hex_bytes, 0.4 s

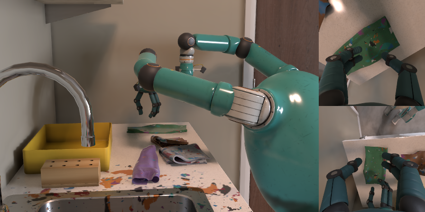R 112 272 1649, 0 100 1, 7 1 -100, 45, tips 0 -32 146, 12 31 146, -12 30 146. L -56 333 1624, -4 100 4, -79 -5 61, 44, tips 0 31 145, 12 -30 146, -12 -30 147. Base. Camera 412, 0 18 98, 100 1 0

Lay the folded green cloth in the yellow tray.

8187ED7D07E17FC801A4880080080080080080080080080077176988E8428144FFA71800800800800800800800800800800800800
